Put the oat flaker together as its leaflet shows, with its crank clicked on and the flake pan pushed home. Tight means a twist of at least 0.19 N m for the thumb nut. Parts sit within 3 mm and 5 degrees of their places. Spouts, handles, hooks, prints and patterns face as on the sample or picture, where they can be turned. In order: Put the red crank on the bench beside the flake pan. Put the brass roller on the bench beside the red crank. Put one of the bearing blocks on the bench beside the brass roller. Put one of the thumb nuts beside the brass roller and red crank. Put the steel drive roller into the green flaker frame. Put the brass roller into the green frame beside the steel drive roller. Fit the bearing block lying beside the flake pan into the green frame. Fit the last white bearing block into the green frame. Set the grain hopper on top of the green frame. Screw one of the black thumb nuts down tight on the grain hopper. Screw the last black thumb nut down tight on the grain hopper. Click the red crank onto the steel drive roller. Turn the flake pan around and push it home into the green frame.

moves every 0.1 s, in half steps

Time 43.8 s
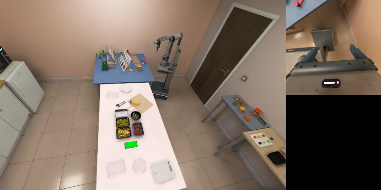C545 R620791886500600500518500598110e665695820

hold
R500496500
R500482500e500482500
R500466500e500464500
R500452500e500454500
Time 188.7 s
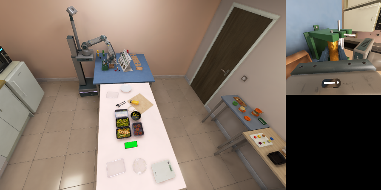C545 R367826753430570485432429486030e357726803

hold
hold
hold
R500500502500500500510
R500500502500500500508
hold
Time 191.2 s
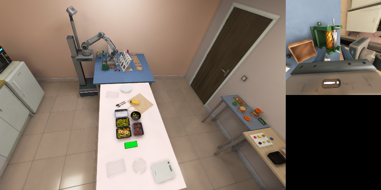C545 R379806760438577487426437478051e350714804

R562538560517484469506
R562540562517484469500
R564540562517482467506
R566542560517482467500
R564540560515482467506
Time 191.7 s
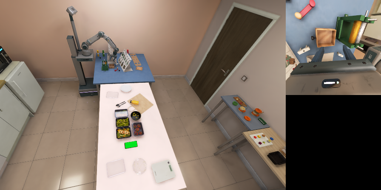C545 R394815775461591491417460460063e349712806

R564540560513482468500
R564538562513480466506
R564540560511480466500
R562546556509482468500
R547560544507486476500
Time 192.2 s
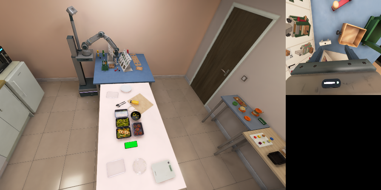C545 R412827791492600498419492442075e349713808

R533568531505490484500
R516560513502494490500
R506544506500496496503
R500522500
R500508500
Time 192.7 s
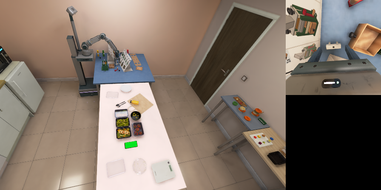C545 R416839796500600500422500438078e353720808

hold
hold
hold
hold
R496508502500502500500
R494518506502504500500
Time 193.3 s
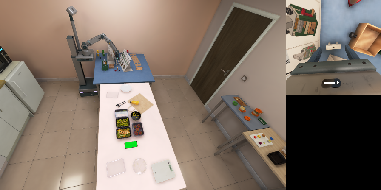C545 R416841796500600500421500439078e353720808

R494526506
R498528504
R498524502
R500520500
R500512498
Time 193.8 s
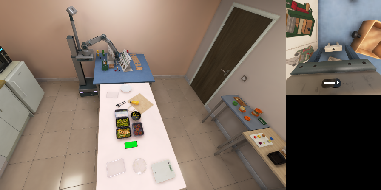C545 R415847797500600501421500439078e355724808

hold
hold
R500498500500500498460
R500500500500500498460
R500500500500500500460
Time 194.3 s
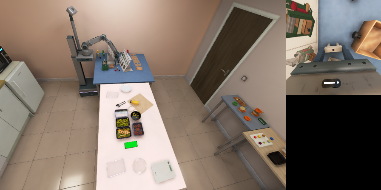C545 R416847797501600501421501439056e355724808

R500500500500500500490
R500500500500500500490
R498500500500500500490
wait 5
R500484500
R500466498500502500500
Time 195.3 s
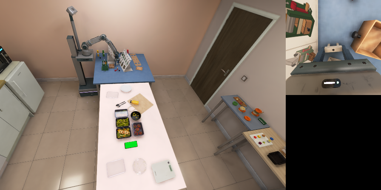C545 R415846797500600501421501439056e355723808

R494444496500504500500
R484432491500506500500
R467422483500512500500
R451420474500520502500
R439422466500526502500
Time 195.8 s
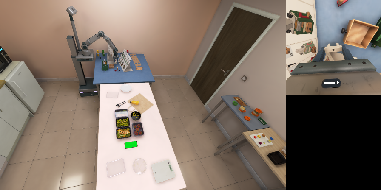C545 R409829793501600500415501447056e346710808

R431426462500526500500
R425432460500526500500
R419436463500526502500
R415442465500526502500
R413446465500526502500
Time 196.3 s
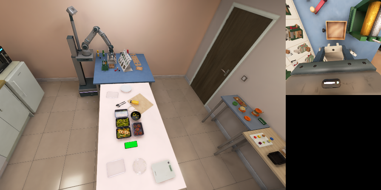C545 R390811784501600500405501468056e329692805

R411450461500522500500
R411454459500516500500
R409460457
R411470459500504502500
R427492466
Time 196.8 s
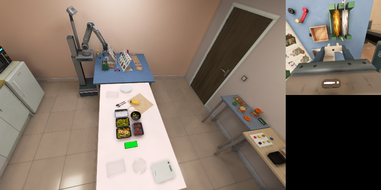C545 R369801774501600501402501479056e309680799

R449516476
R474530487
R490530494
R498518498
hold
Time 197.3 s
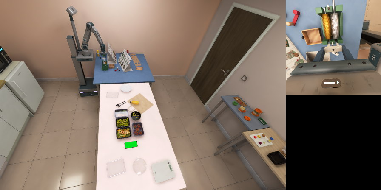C545 R360805770500600500402500480056e309680797

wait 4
R500500500
hold
hold
R502502500
R504506498
R504510496
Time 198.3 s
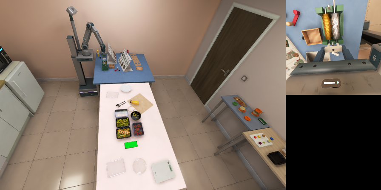C545 R360806769500600500402500480056e310680797

R504510494
R502510496
R502510498
R500512500
R500512500
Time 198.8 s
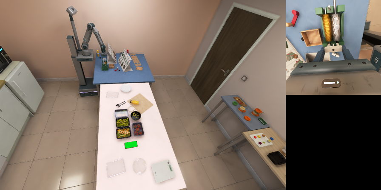C545 R361809769500600500402500480056e313682797

R500512500
R500512500
R500512500
R500512500
R500510500
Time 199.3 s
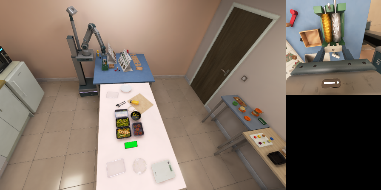C545 R361813769500600500402500480056e316683796

R500512500
R500512500
R498512500
R500510500
R500510500
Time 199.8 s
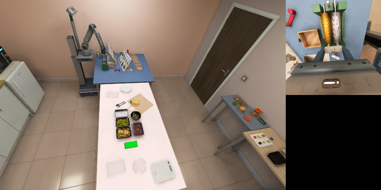C545 R361815769500600500402500480056e318684796

R500512500
R500512500
R500508500
R500500500
hold
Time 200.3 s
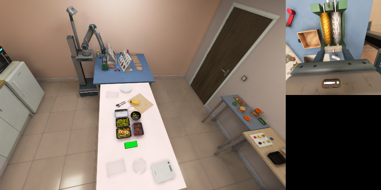C545 R361817769500600500402500480056e319685796

hold
hold
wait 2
R500500500500500500516
hold
hold
